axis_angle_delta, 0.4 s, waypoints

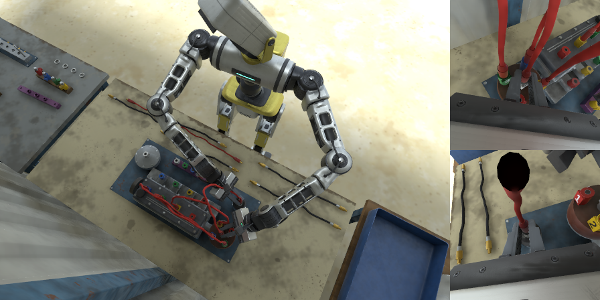R 487 158 110, 12 74 -66, 99 -16 0, 14. L 629 160 144, 49 -57 -66, -76 -65 1, 14. Base. Camera 716 200 1176, -35 -16 -92, -43 90 1

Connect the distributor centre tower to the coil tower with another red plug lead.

right position: 0.1 -0.2 -3.0; rotation: -0.90 0.44 0.05 2.3; gripper: 0.0
left position: -0.2 0.4 -3.6; rotation: 0.60 0.80 0.02 2.9; gripper: 0.0
base: 0.0 0.0 0.0
